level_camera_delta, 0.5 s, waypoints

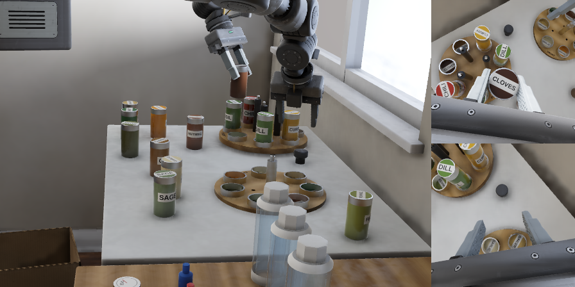R 209 376 1415, 14 87 48, 96 0 -28, 64. L 82 318 1635, 44 83 -35, -62 0 -78, 43. Camera 514, 2 30 95, 100 -5 0

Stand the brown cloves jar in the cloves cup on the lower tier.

R532510372499501501500 L593498584500483499492
